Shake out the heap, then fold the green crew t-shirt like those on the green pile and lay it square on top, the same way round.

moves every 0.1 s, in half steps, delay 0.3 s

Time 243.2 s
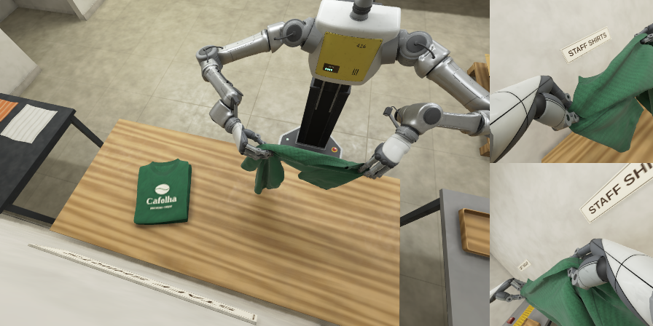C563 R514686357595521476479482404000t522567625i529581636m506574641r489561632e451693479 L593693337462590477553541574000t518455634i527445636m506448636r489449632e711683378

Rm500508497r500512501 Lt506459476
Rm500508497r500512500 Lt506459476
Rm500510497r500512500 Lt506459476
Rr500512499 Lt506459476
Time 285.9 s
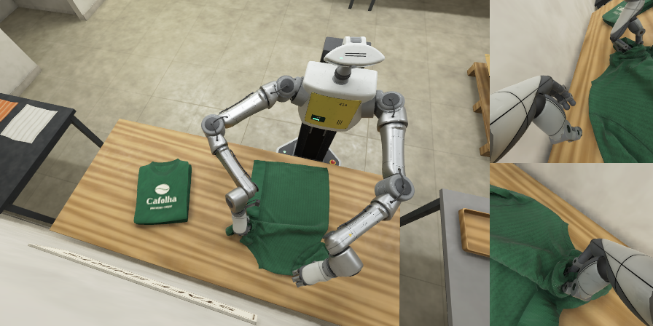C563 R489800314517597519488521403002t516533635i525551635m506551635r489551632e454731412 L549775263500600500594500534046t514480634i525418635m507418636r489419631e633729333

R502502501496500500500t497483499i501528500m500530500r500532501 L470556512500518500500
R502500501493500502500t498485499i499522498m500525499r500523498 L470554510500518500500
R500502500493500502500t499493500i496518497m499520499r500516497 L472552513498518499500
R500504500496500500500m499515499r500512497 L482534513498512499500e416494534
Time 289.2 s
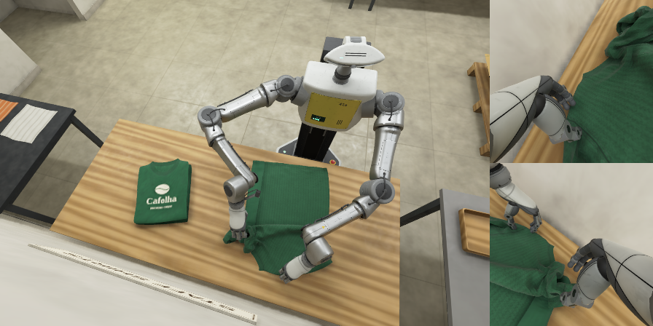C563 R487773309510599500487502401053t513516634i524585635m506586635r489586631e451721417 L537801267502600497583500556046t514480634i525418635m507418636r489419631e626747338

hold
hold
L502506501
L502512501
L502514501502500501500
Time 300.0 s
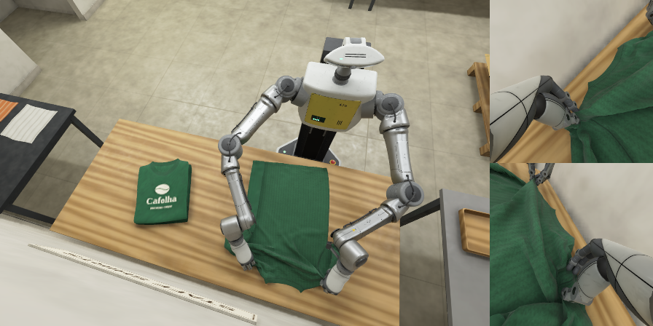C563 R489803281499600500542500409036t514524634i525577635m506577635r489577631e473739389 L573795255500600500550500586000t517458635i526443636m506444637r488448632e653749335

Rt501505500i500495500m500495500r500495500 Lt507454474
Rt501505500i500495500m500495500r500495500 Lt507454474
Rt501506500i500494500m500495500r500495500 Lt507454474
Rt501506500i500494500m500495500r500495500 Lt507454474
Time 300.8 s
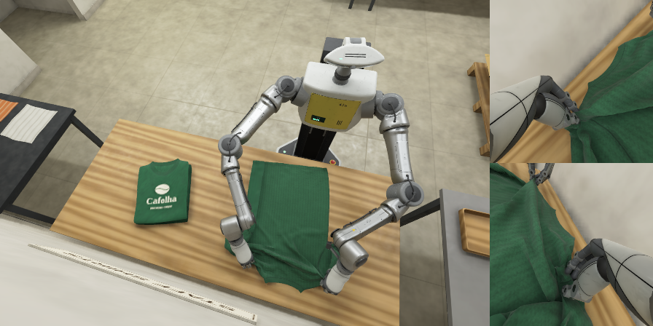C563 R489803281499600500542500409019t515529635i525565636m506564636r489564631e473739389 L573795255500600500550500586000t517458635i526443636m506444637r488448632e653749335

Ri500493499m500495500r500495500 Lt507454474
Ri500494500m500496501r500495500 Lt507454474
Ri499494499m500495500r500495500 Lt507454474
Rt500503500r500495500 Lt507454474
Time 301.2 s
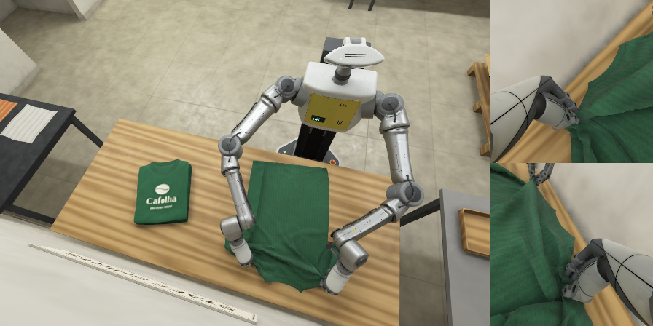C563 R489803281499600500542500409013t515528634i526558636m506557635r489558631e473739389 L573795255500600500550500586000t517458635i526443636m506444637r488448632e653749335

Rt502519495i497490496m500495497 Lt507454474
Rt504535488i495482492m499492495 Lt507454474
Rt506544480i494477488m499488493 Lt507454474
Rt505540481 Lt507454474
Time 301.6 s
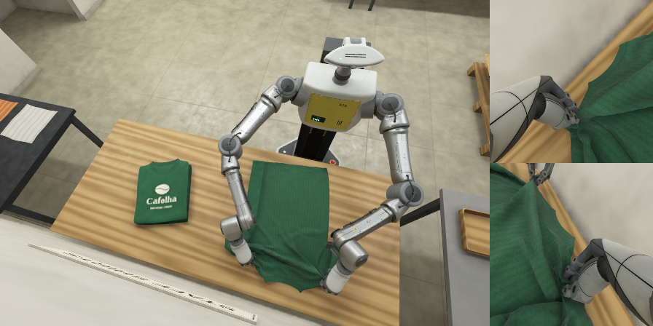C563 R489803281499600500542500409006t515531634i525553635m507553635r489552632e473739389 L573795255500600500550500586000t517458635i526443636m506444637r488448632e653749335

Rt505540480i493478488m500487494 Lt507454474
Rt505540480i493477487 Lt507454474
Rt505540480m501488494 Lt507454474
Rt505541479 Lt507454474
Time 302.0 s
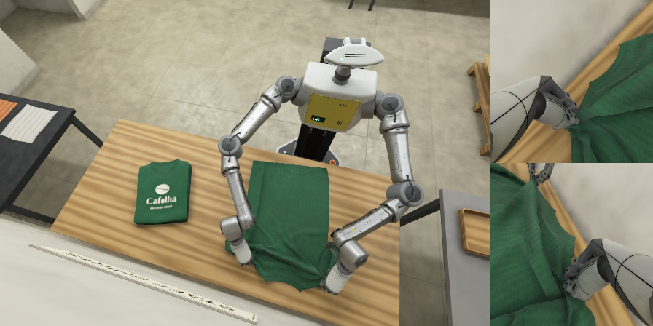C563 R489803281499600500542500409000t516537633i525551635m504551634r489551631e473739389 L573795255500600500550500586000t517458635i526443636m506444637r488448632e653749335

Rt505541479 Lt507454474
Rt505541479m499487493 Lt507454474
Rt505541479 Lt507454474
Rt505541479 Lt507454474
Rt505541479 Lt507454474
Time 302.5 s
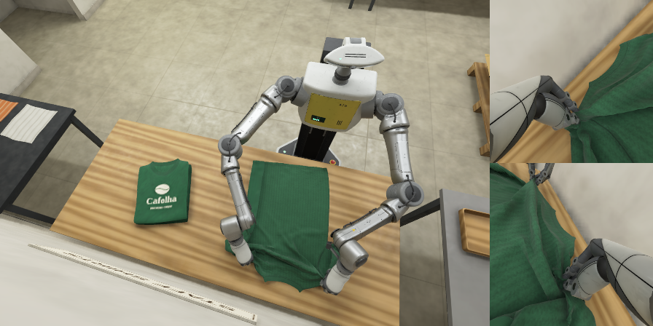C563 R489803281499600500542500409000t516537633i525551635m506551635r489552631e473739389 L573795255500600500550500586000t517458635i526443636m506444637r488448632e653749335

Rt505541479 Lt507454474
Rt505541479 Lt507454474
Rt505541479 Lt507454474
Rt505541479 Lt507454474
Rt505541479 Lt507454474
Rt505541479 Lt507454474
Rt505541479 Lt507454474
Rt505541479 Lt507454474
Rt505541479 Lt507454474
Rt505541479 Lt507454474
Rt505541479 Lt507454474
Rt505541479 Lt507454474
R501506503t505541479e508496497 Lt507454474e497494503
R499498502498502499500t505541479 Lt507454474
R499488502496504499500t505541479 Lt507454474
R497482501496508499500t505541479 Lt507454474
R497474501496508499500t505541479m499487492 Lt507454474
R497472501494508498500t505541479 Lt507454474
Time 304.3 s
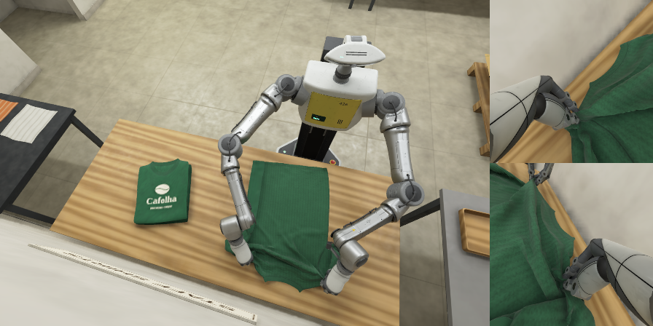C563 R489802281500600499540499408000t516538633i525551635m506551636r489552631e473738390 L573796255500600500550500586000t517458635i526443636m506444637r488448632e653748335

R496474500494508498500t505541479 Lt507454474
R489484496493510497500t505541479 Lt507454474
R482492491492514499500t505541479 Lt507454474
R479498488490516498500t505541479 Lt507454474
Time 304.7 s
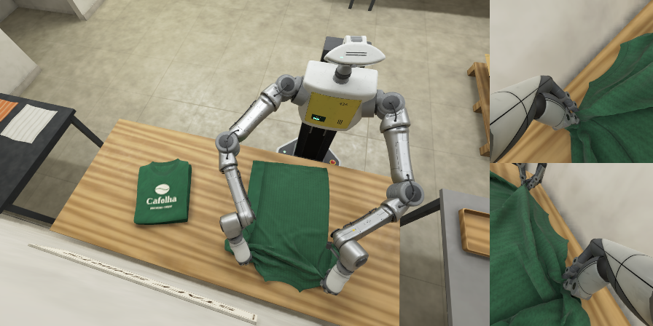C563 R488797280501600495535495406000t517538633i525552635m506551636r489552631e470736392 L573795255500600500550500586000t517458635i526443636m506444637r488448632e653748335

R480498486490516498500t505541479 Lt507454474
R477500487490516498500t505541479 Lt507454474
R477500487490516498500t505541479 Lt507454474
R477500487490516498500t505541479 Lt507454474
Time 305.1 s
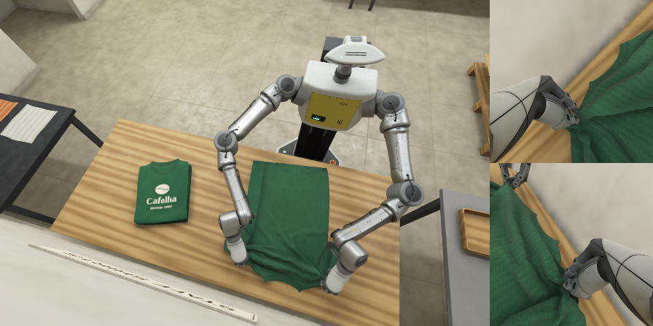C563 R484795277502599489525489404000t517538634i525552635m506552636r489552631e469737394 L573795255500600500550500586000t517458635i526443636m506444637r488448632e653748335

R479500488489516500500t505541479 Lt507454474
R479500488489516500500t505541479 Lt507454474
R478498485490516498500t505541479 Lt507454474
R478498485490518498500t505541479 Lt507454474
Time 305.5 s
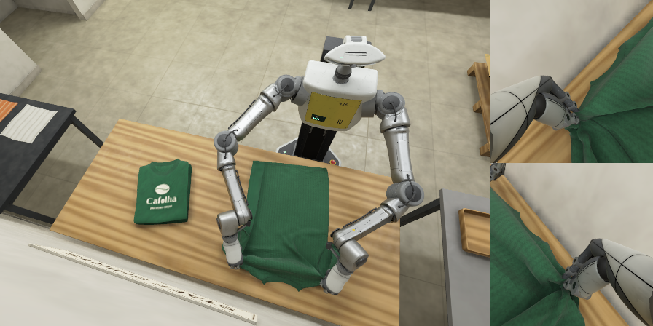C563 R479795274501598482513482402000t517538634i525552635m506552636r489552631e468739395 L573795255500600500550500586000t517458635i526443636m506445637r488448632e653748335

R477500487490516498500t505541479e506514496 Lt507454474
R484500492491510501500t505541479e503508497 Lt507454474
Rt505541478 Lt507454474
R499500502497502501500t505541478 Lt507455474
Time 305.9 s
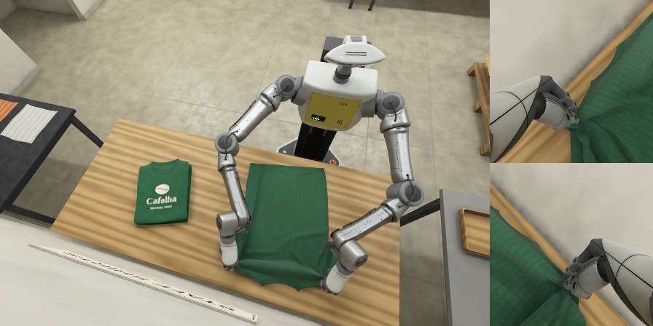C563 R475795270500597476502476403000t517539634i525552635m506552636r489552631e469742395 L573796255500600500550500586000t517457635i526443636m506445637r488448632e653748335

Rt505541478 Lt507455474
R499500504500500500500t505541478 Lt507455474
Rt505541478 Lt507455474
Rt505541478 Lt507455474
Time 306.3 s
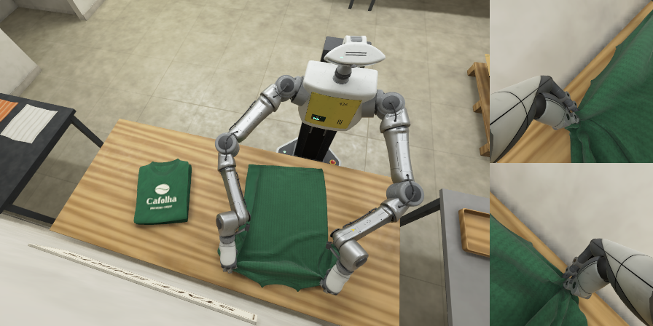C563 R474795270500596474500474404000t517539634i525552635m506552636r489552631e469743395 L573795255500600500550500586000t517457635i526443636m506445637r488448632e653748335

Rt505541478 Lt507455474
Rt505541478 Lt507455474
Rt505541478 Lt507455474
Rt505541478 Lt507455474
R499506502504500501500t505541478 L504506501t507455474
R499514504508500501500t505541478 L506516500t507455474
R499520504513500501500t505541478 L507522498t507455474
R497522503513500501500t505541478 L509524499t507455474
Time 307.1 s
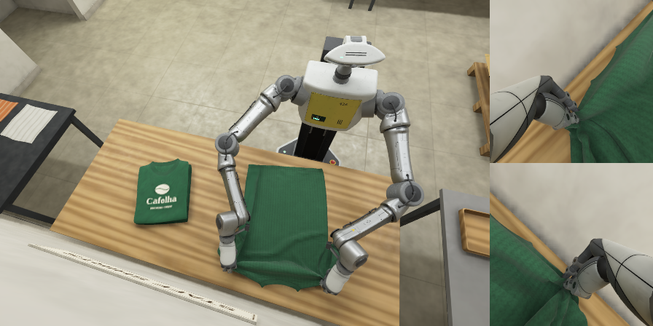C563 R474795270500597474500474403000t517539634i525552635m506552636r489552631e469742395 L573796255500600500550500586000t517457635i526443636m506445637r488448632e653748335

R497522503513500501500t505540478 L508522501t507455474
R496520505513500501500t505540478 L508522501t507455474
R499514504t505540479 L506516500t506455474
R499508504504500501500t505540479 Lt506455474
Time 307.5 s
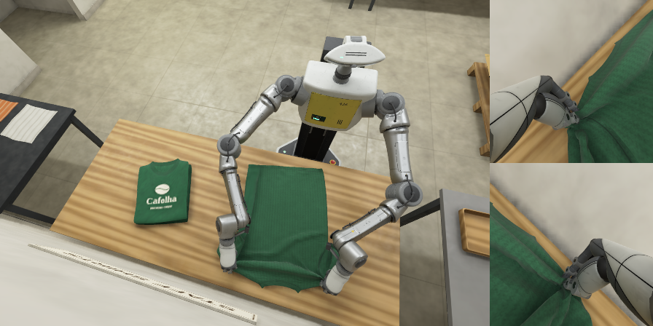C563 R473800270500598482500482402000t517539634i525552635m506552636r489552631e472741391 L574800255500600500550500586000t517457635i526443636m506445637r488448632e653750336

Rt505540479 Lt506455474
Rt505540479 Lt506455474
Rt505540479 L504502500t506455474
Rt505540479 Lt506455474
Rt505540479i492476487 Lt506455474
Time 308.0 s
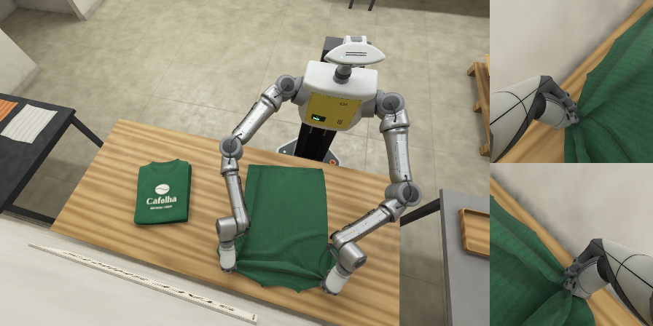C563 R473801270500599486499486401000t517539634i525552635m506552636r489552631e474741390 L574802254500600500550500586000t517457635i526443636m506445637r488448632e653751336

Rt504533484i494483491m499492494r500504500 Lt505463481i495518491m500511493r500496500
Rt500511495i499505500m500509499r500512501 Lt500490494i498499498m501493498r500484501
Rt498489500i499522501m501522500r500522501 Lt497518500i499481501m500481499r500475501
Rt497481501i499523501m502527501r500524500 Lt496526500i495480500m499478499r500475499
Rt496477502i499521499m501519500 Lt495528500i498478499m499480499
Rt498489501i499510499m500508500 Lt498513499i499489499m500490499
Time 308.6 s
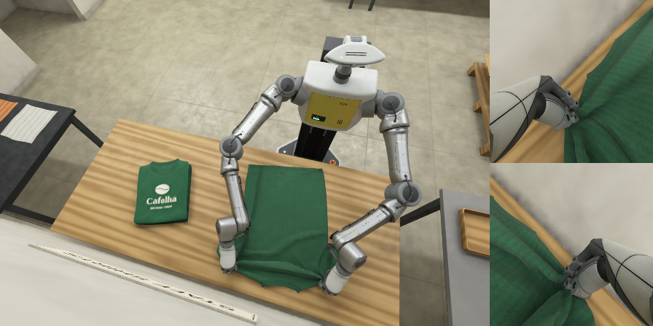C563 R473801270500599486499486401002t517542632i526560636m506561635r489563632e474741390 L574802254500600500550500586003t518456633i527437636m507437635r488434633e653751336

Lt500503500i500495500m500497500
Rt500501500
Li500501500
Lt500499500i500501500
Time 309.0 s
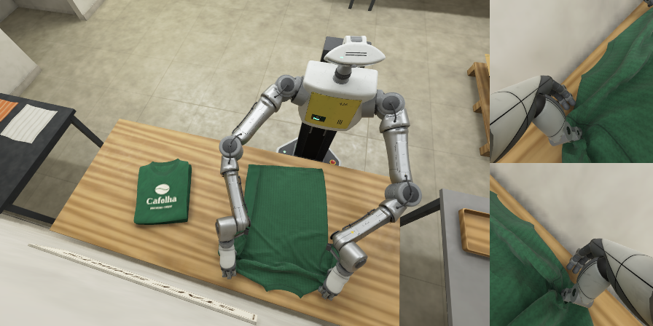C563 R473802270500599486500486401042t514522634i524580635m507580636r489580632e474741390 L574802254500600500550500586047t513481634i525418635m506418635r488418631e653751336

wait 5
R502480507 L503482503500498500500
R503460510 L507462505500496500500
R500446511 L509448505500494500500
R502448511 L509450505500494500500
R503448510 L507450503500494500500
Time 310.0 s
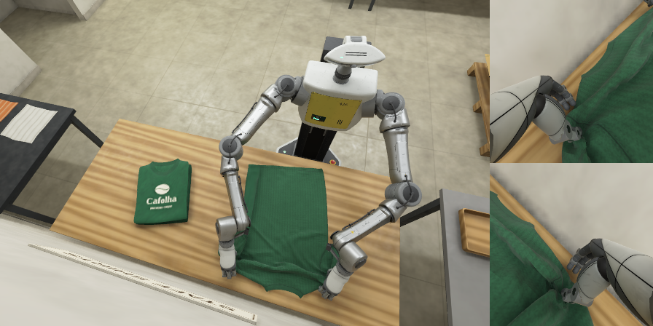C563 R473799271500599486499486401041t514523634i524580635m507580636r489580632e472739391 L575800254500600500549500587045t514480634i525419635m506418635r488418631e654750336

R501450513 L510452506500496500500e513472494
R492450533504502500500 L526454516502494501500
R483452556507502498500e459460540 L543456527503492499500
R479452567509502499500 L551458535504492500500
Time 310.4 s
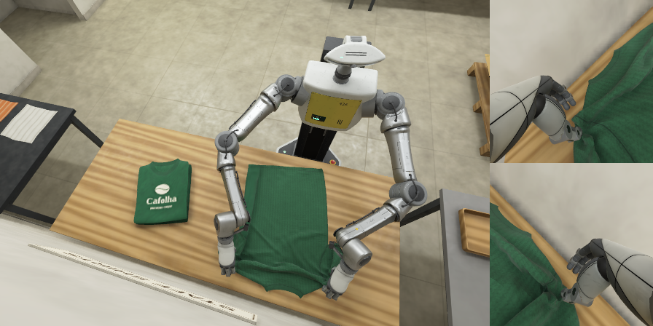C563 R473788273499599486500486401041t514523634i524580635m507580636r489580632e468734393 L576790255500600500546500589045t514480634i525419635m506418635r488418631e657745335

R478452569511504500500 L550458536504492500500
R478452569511504498500 L551460535505492498500
R478454569511502498500 L552460533505492498500
R478454569511502500500 L551460535505492498500
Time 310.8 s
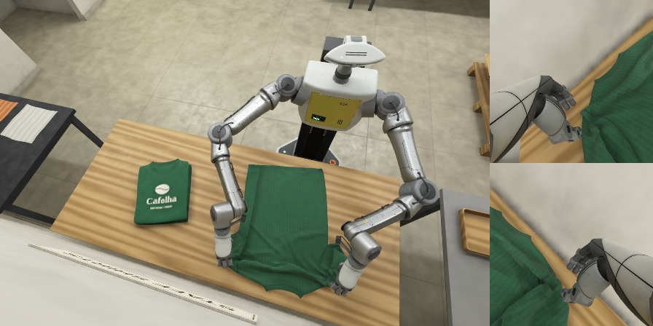C563 R469779283499600490498490400041t514523634i524580635m507580636r489580632e459726403 L584780260500600501541499591045t514480634i525419635m506418635r488418631e668742336

R478454569511504500500 L551460535504492500500
R479452567510504497500 L551458535504492500500
R476452568510504497500 L551458535505492498500
R476452568511502500500 L551460535505492498500
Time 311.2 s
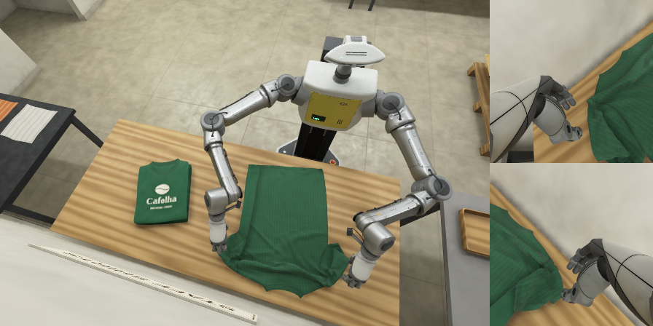C563 R465769297499600497495497400041t514523634i524580635m507580636r489580632e453719413 L595772267501600504536496593045t514480634i525419635m506418635r488418631e678738337

R478452569511502500500e485458546 L551460535503492497500
R479452567511504500500 L553460535505492498500e542468514
R480456563509504499500 L550462532505492498500
R486472542507502498500 L533474521
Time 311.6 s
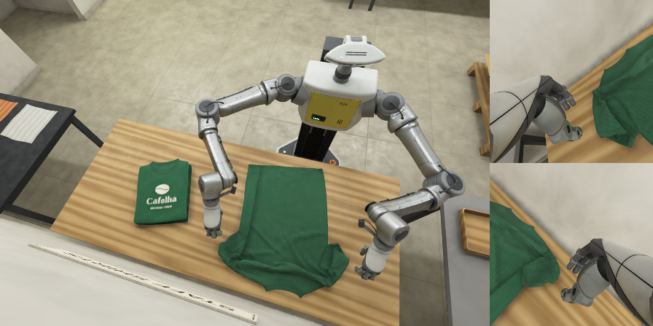C563 R460759311500600503493503400041t514523634i524580635m507580636r489580632e448711424 L605763274501600506530494595045t514480634i525419635m506418635r488418631e688734340

hold
hold
hold
hold
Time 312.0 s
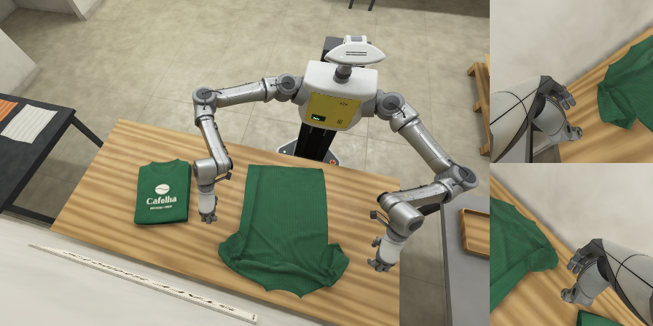C563 R456752322501600508491508401041t514523634i524580635m507580636r489580632e447707430 L613757279502600508526492596045t514480634i525419635m506418635r488418631e693729343

hold
R500498504
L499500502
hold
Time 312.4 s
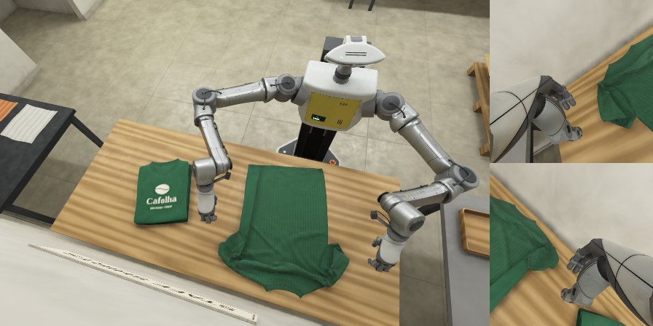C563 R456752321501600509491509401041t514523634i524580635m507580636r489580632e447707430 L613757279502600509526491596045t514480634i525419635m506418635r488418631e693729342

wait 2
R506528479498488499500t499496500i501503500m500503500r500504500
R510556457496476499500
R511574444496468500500
R511574444494468500500i500501500
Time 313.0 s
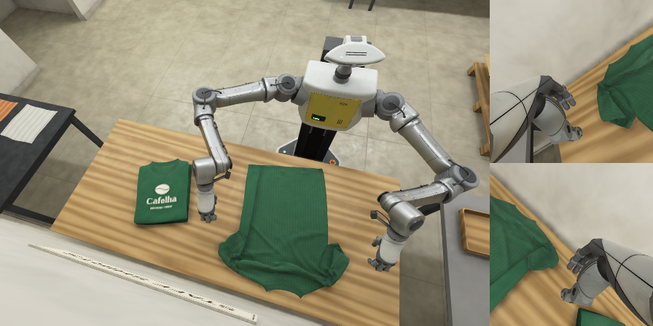C563 R456752321501600509491509401041t514522634i524580635m507580636r489580632e447707429 L613757279502600509526491596045t514480634i525419635m506418635r488418631e693729342

R512572447494470500500
R512572447494470500500
R511570444494468500500
R511572444494468500500
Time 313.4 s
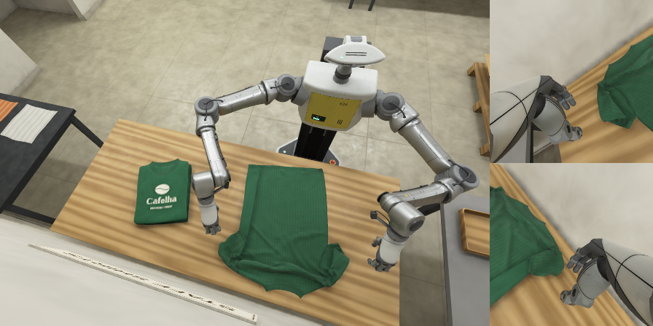C563 R458766310500600506513506401048t513519634i525583635m507583636r489584632e450717418 L613757279503600509526491596045t514480634i525419635m506418635r488418631e693729342

R510570446494470500500
R510568450494472500500
R508558469496482500500e541532449
R504546489
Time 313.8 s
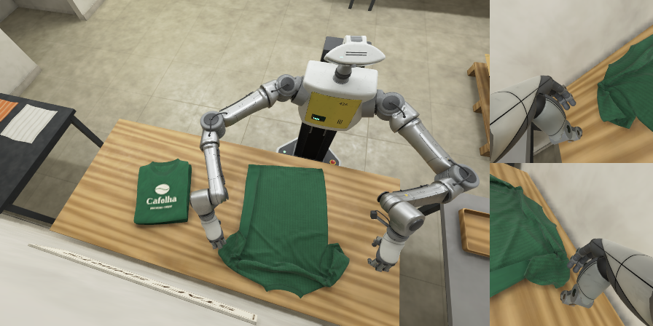C563 R461781298500600503535502406048t513519634i525583635m507583636r489584632e458727405 L613757279503600509526491596045t514480634i525419635m506418635r488418631e693729342

R499536502
R499536504
R499536502
R502538501
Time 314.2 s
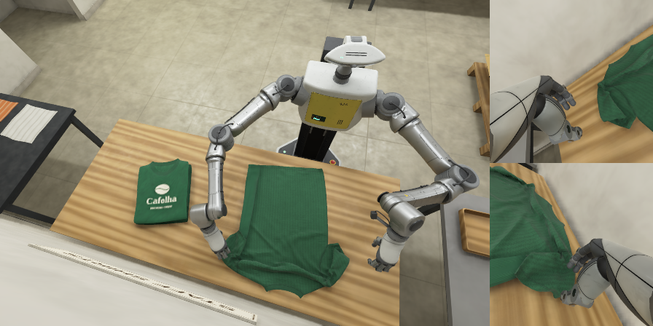C563 R462792292500600501545500411048t513519634i525583635m507583636r489584632e464733399 L613757279502600509526491596045t514480634i525419635m506418635r488418631e693729342

R501538503
R501534503
R501522503
hold
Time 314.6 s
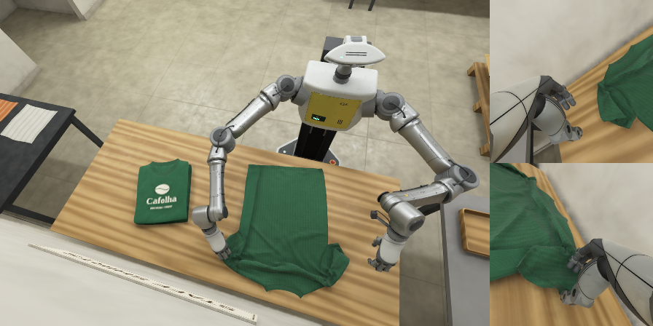C563 R462800292500600500545500411048t513519634i525583635m507583636r489584632e465737398 L613757279502600509526491596045t514480634i525419635m506418635r488418631e693729342

Rm500501500
hold
Rt500502500i500499500m500499500r500498500
Rt501505500i500496500m500496500r500495500
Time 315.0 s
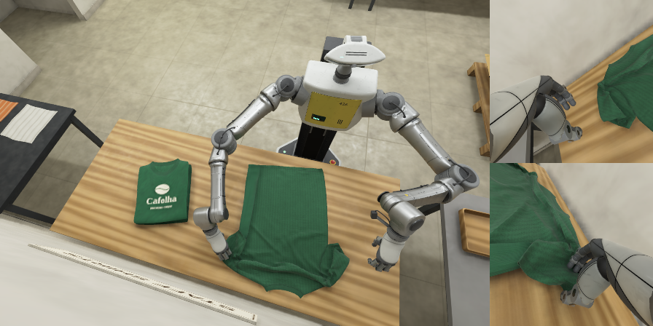C563 R462803292500600500545500411047t513519634i525583635m506582635r489584632e466739398 L613757279502600509526491596045t514480634i525419635m506418635r488418631e693729342

Rr500494500
Rt501504500i500496500m500496500r500494500
Rt501504500i500496500m500496500r500494500
Ri500496500r500494500
Rt501503500i500496500m500496500r500494500
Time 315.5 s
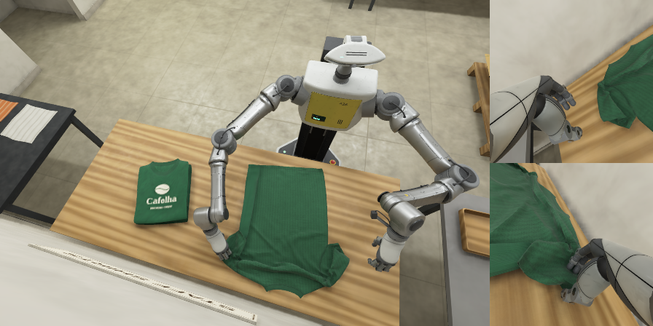C563 R462803292500600500545500411039t514523634i525579635m506578635r489578632e465739398 L613757279502600509526491596045t514480634i525419635m506418635r488418631e693729342

Rt501503500i500496500m500496500r500494500
Rt501503500i500496500r500494500
Rt501503500i500496500m500496500r500494500
Rt501503500i500496500r500494500
